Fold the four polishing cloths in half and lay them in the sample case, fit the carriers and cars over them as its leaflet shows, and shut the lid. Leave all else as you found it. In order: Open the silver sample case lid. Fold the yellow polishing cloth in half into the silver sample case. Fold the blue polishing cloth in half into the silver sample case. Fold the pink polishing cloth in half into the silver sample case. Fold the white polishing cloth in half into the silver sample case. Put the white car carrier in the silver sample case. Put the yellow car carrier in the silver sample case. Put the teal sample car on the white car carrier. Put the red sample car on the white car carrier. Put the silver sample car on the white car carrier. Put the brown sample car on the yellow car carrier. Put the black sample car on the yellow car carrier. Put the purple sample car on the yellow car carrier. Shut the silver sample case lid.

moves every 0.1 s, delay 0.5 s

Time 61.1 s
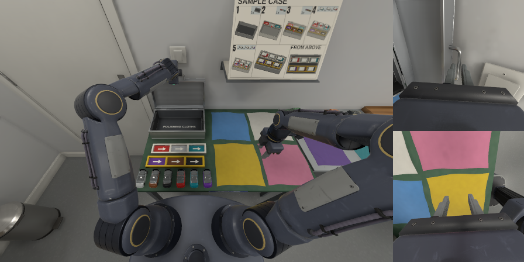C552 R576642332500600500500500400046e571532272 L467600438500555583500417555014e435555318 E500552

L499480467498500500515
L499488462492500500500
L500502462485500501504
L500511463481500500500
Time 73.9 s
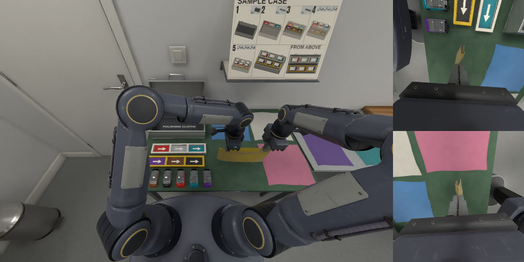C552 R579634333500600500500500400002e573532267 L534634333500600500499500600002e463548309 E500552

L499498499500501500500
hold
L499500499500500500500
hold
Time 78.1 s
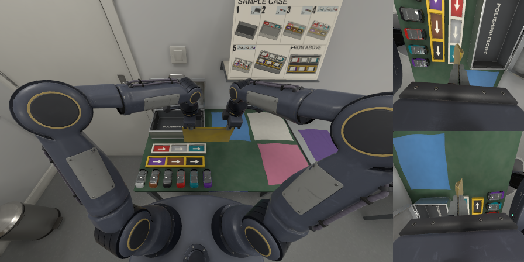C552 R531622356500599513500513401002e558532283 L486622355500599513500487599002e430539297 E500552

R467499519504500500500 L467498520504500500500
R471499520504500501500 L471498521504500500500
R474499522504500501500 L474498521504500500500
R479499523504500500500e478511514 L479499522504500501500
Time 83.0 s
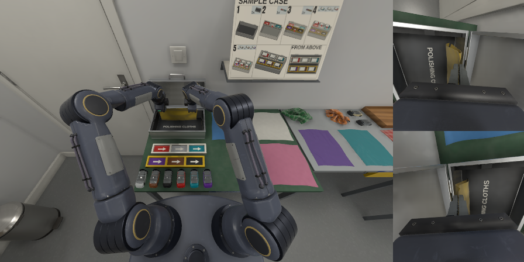C552 R491646412500591543500543409002e522563321 L445646411500591542500458591002e422560318 E500552

R501510487499500500500 L501511487499500500500
R501510487497500500500 L501510486498500500500
R501511487496500500500 L500510486497500501500
R501512487496500500500 L500511487496500501500
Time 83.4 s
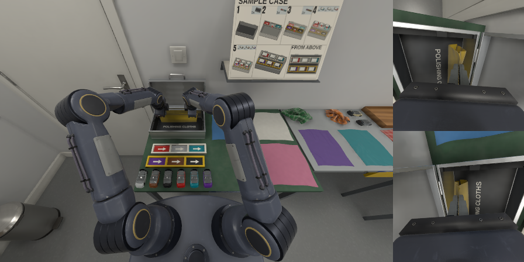C552 R490651406500591541500541409002e522561319 L445651406500591541500459591002e421559317 E500552

R501511486497500500500 L501511487496500500500
R501511486497500500500 L501511486496500500500
R501510486496500500500 L500510486496500500500
R501510486496500500500 L500510485496500500500e495504502
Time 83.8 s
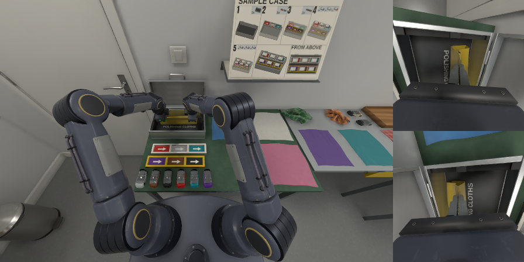C552 R491656401500593538500538407002e522561319 L445656401500593538500462593002e421559317 E500552

R501510486497500500500 L501510486497500500500
R501509487497500500500 L500509487497500500500
R501506489497500500500e497502500 L500506489497500500500
R501504492 L501504491
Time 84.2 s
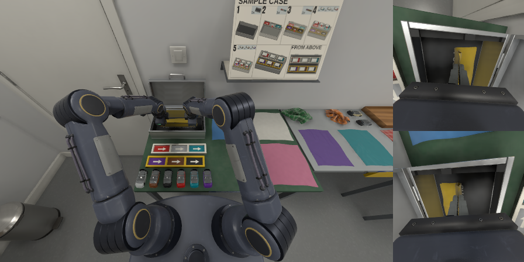C552 R491662395500594533500533406002e522561319 L445662395500595532500468595002e421559318 E500552

R501502494499500500500 L500502494499500501500
L500500497
R501500498
hold
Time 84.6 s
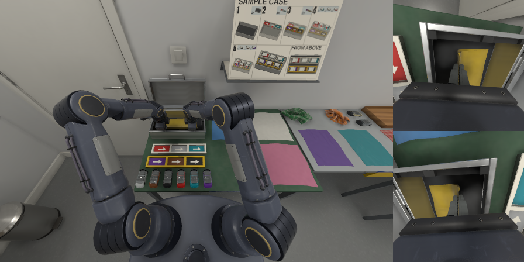C552 R491666390499596528500528404002e521562319 L445666390500596527500473596002e419560318 E500552

hold
R501500499498500500500 L501500498499500500500
R501501498497500500500 L501502498497500500500
R501502497496500500500 L500503497496500500500
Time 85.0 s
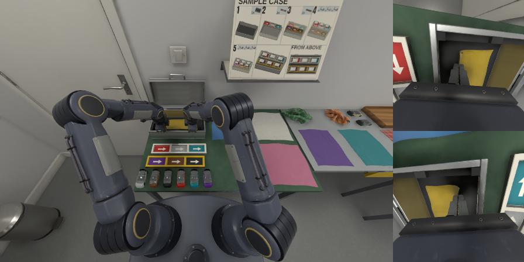C552 R491667388499596526500526404002e521561319 L445667388500597526500474597002e420560318 E500552

R501503496495500499500 L500503496495500500500
R501504495494500499500 L501503495494500500500
R500503495494501500500 L501503496495500500500
R501502496496501500500 L500502497496500500500
R501501498498500500500 L500501497497500500500
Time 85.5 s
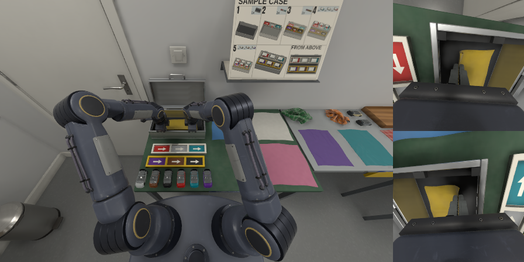C552 R491668387499597523500523403002e522563320 L445668387500597523500477597002e419561318 E500552

hold
L501500499
hold
hold
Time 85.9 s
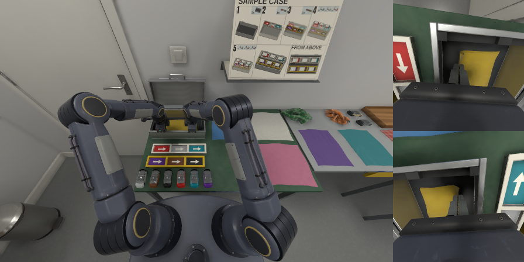C552 R490670386500599515500515401002e522565322 L445670386500599516500484599002e419564320 E500552

R501499499500500500511 L500499499500500500511
hold
hold
hold
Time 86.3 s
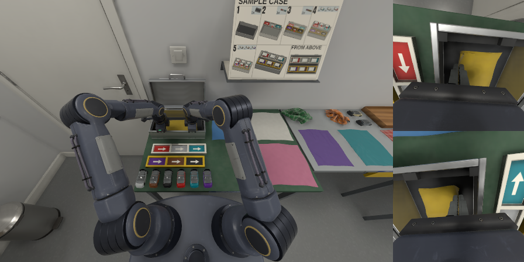C552 R491670386500599514500514401002e523565323 L445670385500599514500486599002e419564321 E500552

hold
hold
hold
hold
hold
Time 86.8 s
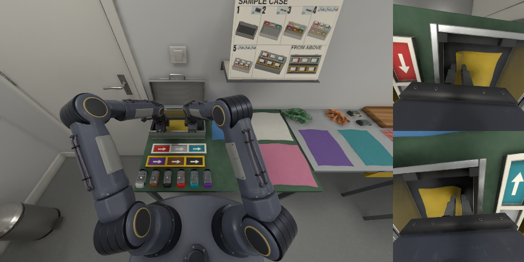C552 R491670386500599514500514401013e523565323 L445670385500599514500486599013e418564320 E500552

hold
L501498499
R500497498499500500500 L501496499
R500493498 L501492499500499501500
R501486498499499501500 L501486499499499501500
R501481498498499501503 L500481498498500500503
R501479499497500500500 L500479498498500500500
R500478499498500500505 L500478499498500500505
R500477499498500500500 L501477499498500500500
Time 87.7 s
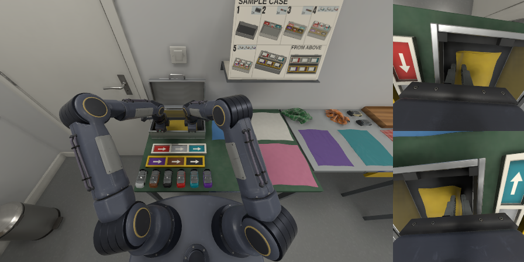C552 R491669385501599513500513401013e523565322 L445669385500599513499487599013e419564320 E500552

R500476499498500500500 L501476499498500500506
R501480499 L501480499498500500500
R501483500499500500500 L501483499
R501488499 L501487499499500500500
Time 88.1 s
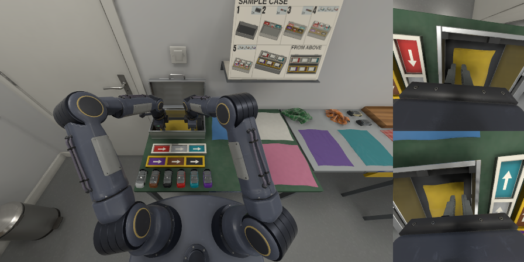C552 R491660385500600510501510400018e525562321 L445660385500599510499490599013e419561317 E500552

R501492499499500500503 L501492499
L501496499
hold
L500499499
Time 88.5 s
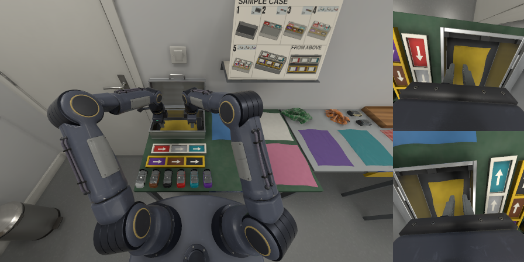C552 R490651385500600507501508400018e527559319 L445651385500600508499492600019e419558315 E500552

hold
hold
hold
R502496493501500500500 L502496494500500501504
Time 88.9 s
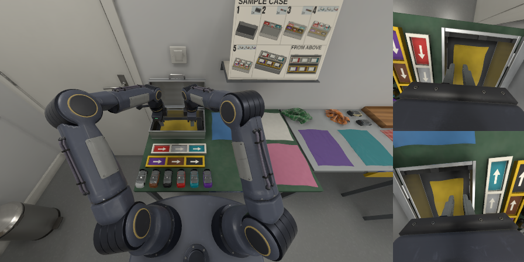C552 R490649385500600507501507400021e527559319 L445649385500600507499493600019e419557315 E500552

R504493487502501500508 L504493487501501501511
R508489479503501500500 L507490478502501500500
R512490474503500500512 L511491473503500500514
R517494472504500500500 L518494472504500500500
R524499472505500500505 L524499473505500500504
R530502474505500500500 L530503475505500500500
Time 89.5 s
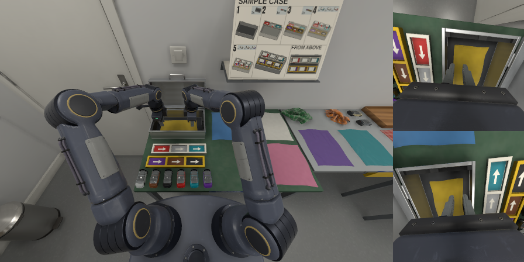C552 R491649383500600507501507400021e528556317 L446648383499600507499493600019e419555312 E500552

R535504477505500500504 L535504476505500500503
R536505482504500500500 L536505482504500500500
R536506486504500500500 L536506487504501500500
R537508490504500500500 L536509490504501500500
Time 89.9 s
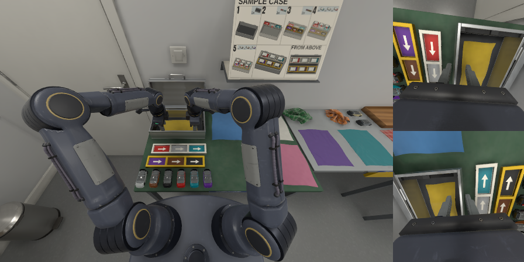C552 R497646373500599513500513401037e534546307 L452646373499599513500487599038e420548305 E500552

R536510492503500500503 L536510491503500500504
R533510494502500500500 L533510494503500500500
R528510496502500500500 L528510496
R520507498502500499500 L520507498501500500500
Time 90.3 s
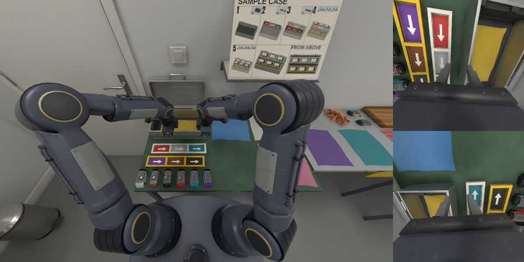C552 R511648364500598520500520402041e543539300 L466648364499598520500480598041e427544304 E500552

R512504499 L512504499501500499500
R506501499 L506501499501500499500
L501500499
hold
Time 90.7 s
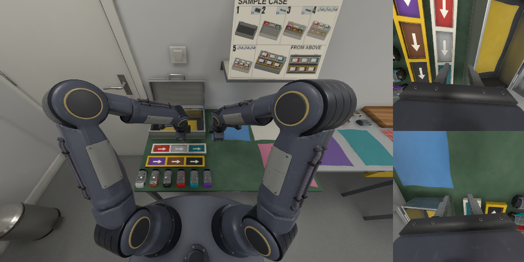C552 R527652361499597525500525403044e550538298 L481653361499597525501475597045e437545308 E500552

hold
hold
R499500499
hold
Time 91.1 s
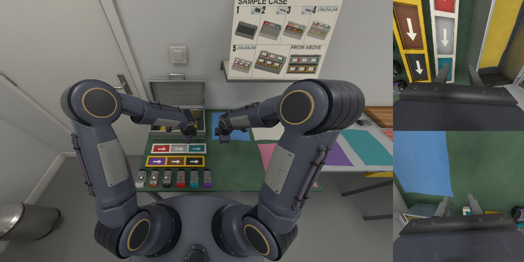C552 R531654361500597526500526403044e551538298 L486654361500597526500474597045e440546309 E500552

R499500499 L499500499
hold
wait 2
B500497500
B500486500
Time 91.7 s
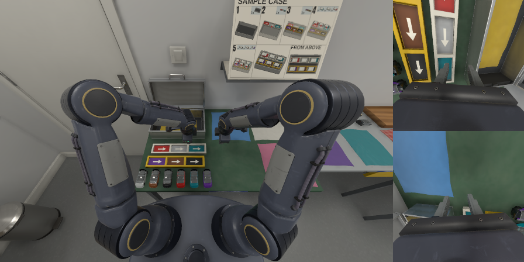C552 R531654361500597526500526403044e550538299 L486655361500597526500474597045e440546309 E500552

B500472500
B500459500
B501449500
B501444501
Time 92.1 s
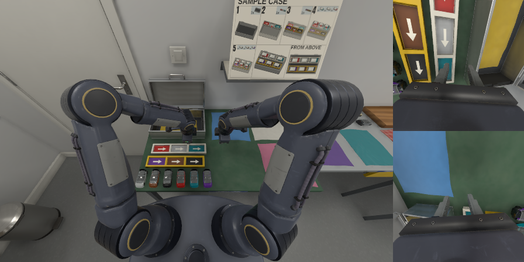C552 R531654361500597526500526403044e551538299 L486655361500597526500474597045e440546309 E500552

B501442501
B500445500
B500451500
B500462500
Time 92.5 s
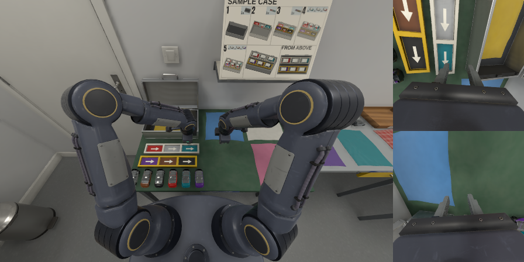C552 R531654361500597526500526403044e551538299 L486655361500597526500474597045e440546310 E500552

B500475500
hold
hold
hold
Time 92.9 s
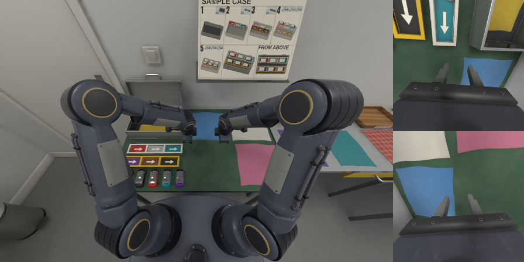C552 R531655361500597526500526403044e549538299 L485655361499597526500474597045e439546309 E500552

hold
hold
hold
hold
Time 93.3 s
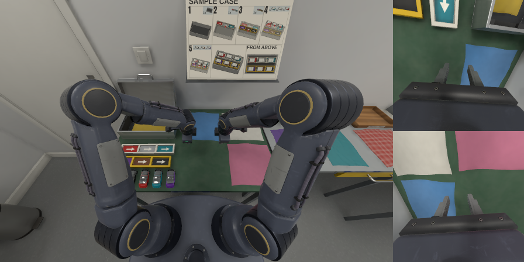C552 R531654361500597526500526403044e550538299 L485655361500597526500474597045e439546309 E500552

R500501503 L500501503
R500504508 L500504509
R501508515500501500500 L500508516500501500500
R501511521 L500510522
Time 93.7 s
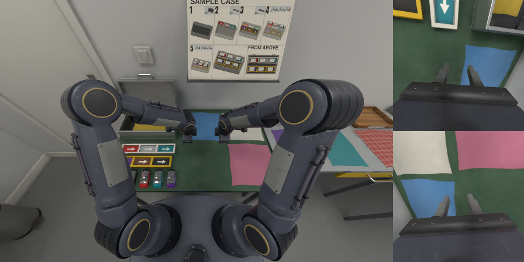C552 R531655361500597526500526403044e550538299 L486655361500597526500474597045e439546309 E500552

R501512524500501500500 L501511525500501500500
R501512526 L501512527
R500511526501502500500 L500512528501501500500
R500511527500502500500 L500511529
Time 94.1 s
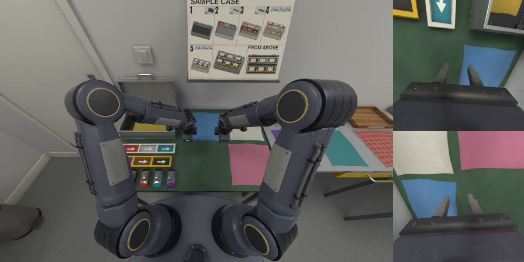C552 R531657365500597526500526403044e550541302 L486657365500597526501474597045e440549312 E500552

R500511527498501500500 L500511528498501500500
R501511527496501501500 L501511528496502500500
R500511527494501501500 L500511529494501500500
R500511527493501500500 L500510529493501500500
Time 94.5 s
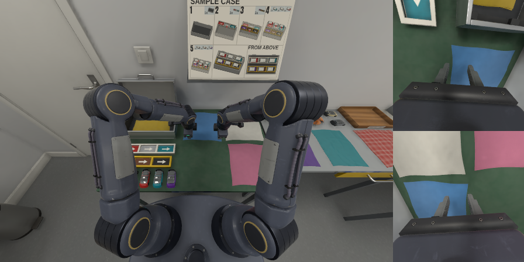C552 R532662377501597526498526403044e548547311 L486662377500597525502475597045e442556320 E500552

R500509524492501500500 L500509526492501500500
R500507521491501501500 L500508523492501500500
R500506516492500501500 L500506517492500500500
R499505512492500500500 L500505512492500500500
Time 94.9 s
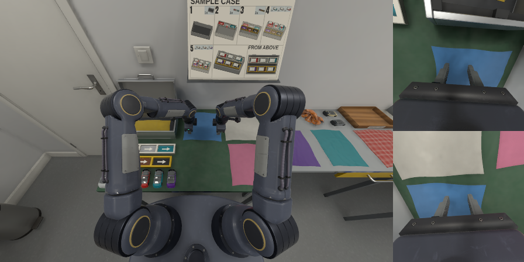C552 R532667389501598519496519402044e549558321 L486667390500598520504480598045e442568328 E500552

R500502507494500500500 L500503507494500501500
R500501503497500500500 L500501504496500501500
L500499501
hold
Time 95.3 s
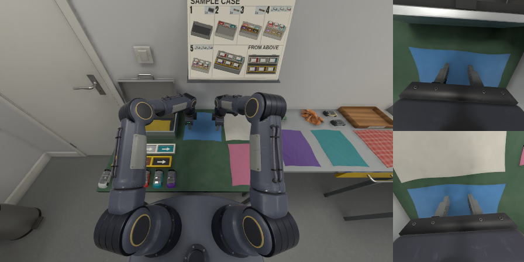C552 R532671398500600506495506400044e549571330 L486671400500600507505493600045e446582335 E500552

hold
hold
L499500499
R500501500 L499502499
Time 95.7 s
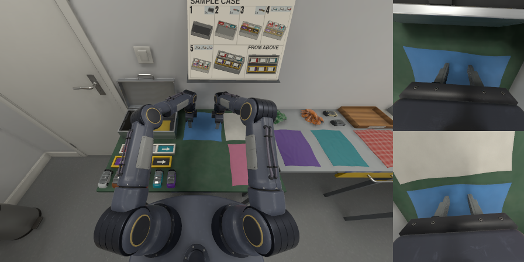C552 R532672400500600500495500400044e548576333 L486672403500600500505500600045e450589337 E500552

R500502499 L500503499
R500503499 L500503499
R500502499 L500502499
R500503499 L500503499
R500503499500500500495 L500503499500500500495
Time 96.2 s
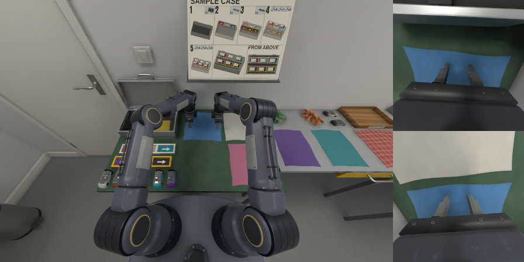C552 R532673401500600500495500400044e548576333 L486673403500600500505500600045e450589338 E500552

R500504499 L500504499
hold
R500503499
L500503499
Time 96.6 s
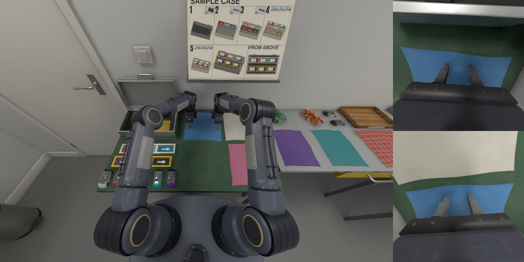C552 R532674401500600501495501400044e548577334 L486674403500600500505500600045e450590338 E500552

hold
R500503499500500500494 L499503498500500500493
hold
hold
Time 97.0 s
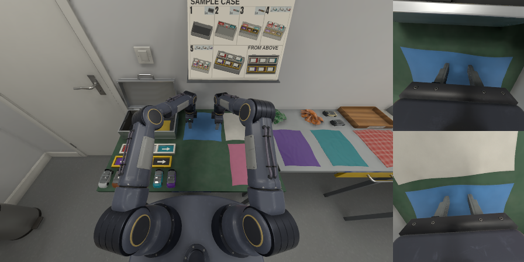C552 R532674401500600500495500400040e548578334 L486674404500600500505500600041e450590338 E500552

R500502498
R500502498500500500494 L500503498500500500494
hold
R500503499500500500497
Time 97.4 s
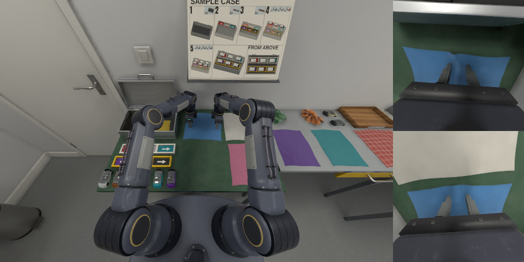C552 R532674401500600500495500400035e548578334 L486674404500600500505500600034e450590338 E500552

hold
R500503499500500500496 L499502499500500500494
hold
L500503499
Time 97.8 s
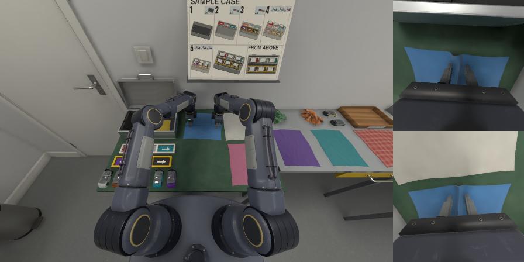C552 R532674401500600500495500400029e548577334 L486674403500600500505500600029e450590338 E500552

hold
R500503498500500500494 L499503499500500500494
hold
R500503498500500500497 L499503499500500500497
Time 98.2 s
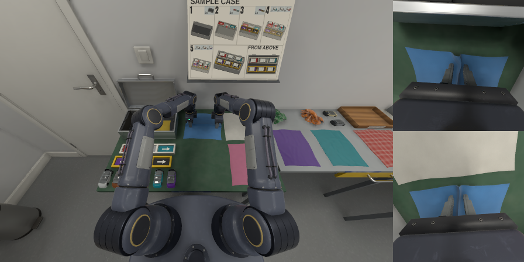C552 R532674401500600500495500400024e548578334 L486674403500600500505500600023e450590338 E500552

hold
R500502499500500500496 L500503498500500500496
R500503499
R500503499500500500497 L500503499500500500497
hold
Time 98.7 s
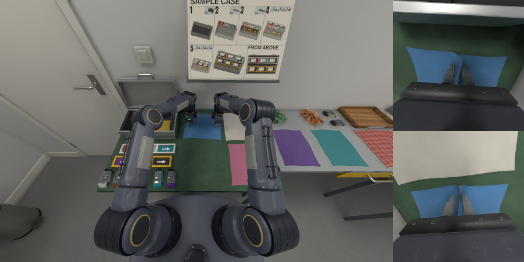C552 R532674401500600501495501400016e548577334 L486674404500600500505500600016e450590338 E500552

R500503498500500500497 L500503499500500500497
hold
R500503499500500500504 L499503498500500500503
hold
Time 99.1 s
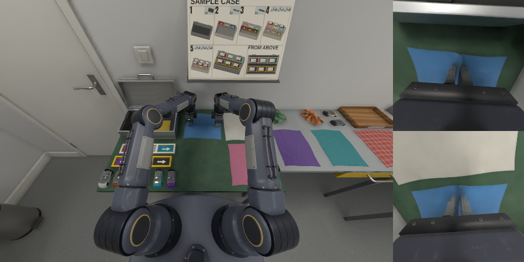C552 R532674401500600501495501400009e548577334 L486674403500600500505500600010e450590338 E500552

R500502499500500500495 L500503499500500500495
hold
R500503499
hold
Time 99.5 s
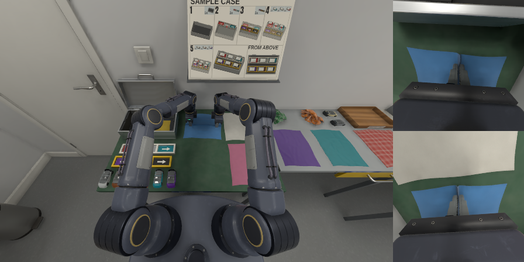C552 R532674401500600500494500400004e548577334 L486674404500600500505500600004e450590338 E500552

hold
hold
hold
hold
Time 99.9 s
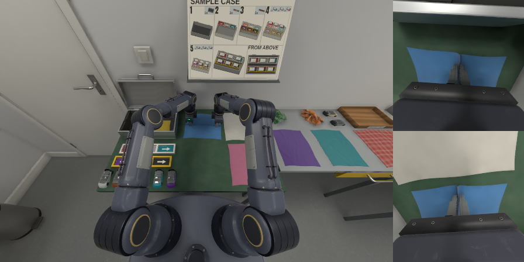C552 R532674401500600500494500400002e548577334 L486674404500600500505500600004e450590338 E500552

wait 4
R500502498501499500500 L499502498
R500501498502499500500 L500500497502500500500
R500498497504500500500 L500498496505500500500
R500495494507500500500 L499494494507501500500
R500490491509500500500 L499489491508501500500
R500485488510500499500 L500484487510500499500
R501482484511500499500 L500480483511500499500
